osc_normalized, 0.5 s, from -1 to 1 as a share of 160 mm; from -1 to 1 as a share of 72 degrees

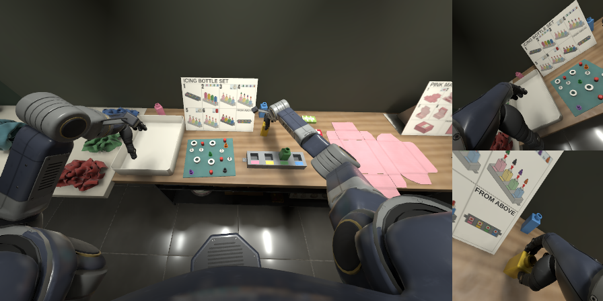R 710 -284 80, 0 0 -100, 97 -25 0, 34, tips 15 22 124, 24 71 125, 6 71 125, -10 40 63, -21 39 57. L 441 262 319, 0 0 -100, -100 0 0, 96, tips 15 12 123, 21 -106 124, 4 -106 125, -13 -107 122, -28 -104 102. Base. Camera 106 -5 711, 57 -4 -82, -7 -100 0

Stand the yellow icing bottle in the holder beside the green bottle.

[-0.121, 0.012, 0.241, 0.000, 0.002, 0.014, 0.60, -0.008, -0.052, 0.026, 0.003, 0.021, 0.008, 0.004, 0.016, 0.012, 0.001, -0.001, -0.028, 0.001, 0.005, -0.025, 0.000, 0.000, 0.000, 0.000, 0.000, 0.000, -1.00, 0.000, 0.000, 0.000, 0.000, 0.000, 0.000, 0.000, 0.000, 0.000, 0.000, 0.000, 0.000, 0.000, 0.000, 0.000, 0.000, 0.000, 0.000]
